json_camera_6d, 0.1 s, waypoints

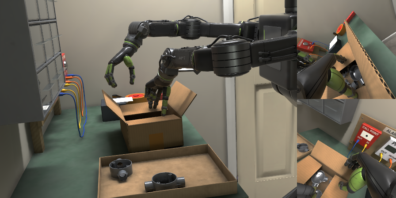R -95 -62 1289, 18 98 -4, -94 16 -30, 50, tips 15 14 124, 21 79 125, 4 79 125, -13 80 122, -27 82 109. L 35 37 1264, -15 97 16, 31 21 -93, 96, tips 15 9 124, 24 -105 124, 6 -106 125, -10 -41 66, -21 -39 60. Base. Camera 450, -8 -97 -24
{"right": {"position": [-0.095, -0.062, 1.289], "rotation": [0.287, -0.092, -0.954, -0.941, 0.162, -0.298], "gripper": 0.050, "thumb": [0.015, 0.014, 0.124], "index": [0.021, 0.079, 0.125], "middle": [0.004, 0.079, 0.125], "ring": [-0.013, 0.080, 0.122], "little": [-0.027, 0.082, 0.109]}, "left": {"position": [0.035, 0.037, 1.264], "rotation": [0.937, 0.091, 0.337, 0.313, 0.206, -0.927], "gripper": 0.096, "thumb": [0.015, 0.009, 0.124], "index": [0.024, -0.105, 0.124], "middle": [0.006, -0.106, 0.125], "ring": [-0.010, -0.041, 0.066], "little": [-0.021, -0.039, 0.060]}, "base": [0.000, 0.000, 0.000]}

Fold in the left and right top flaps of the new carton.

{"right": {"position": [-0.152, -0.058, 1.271], "rotation": [0.257, -0.045, -0.965, -0.954, 0.147, -0.261], "gripper": 0.050, "thumb": [0.015, 0.014, 0.124], "index": [0.021, 0.079, 0.125], "middle": [0.004, 0.080, 0.125], "ring": [-0.012, 0.080, 0.122], "little": [-0.027, 0.082, 0.109]}, "left": {"position": [0.035, 0.039, 1.264], "rotation": [0.936, 0.088, 0.342, 0.318, 0.211, -0.924], "gripper": 0.096, "thumb": [0.017, 0.011, 0.123], "index": [0.024, -0.106, 0.124], "middle": [0.006, -0.107, 0.125], "ring": [-0.010, -0.041, 0.066], "little": [-0.021, -0.039, 0.059]}, "base": [0.000, 0.000, 0.000]}
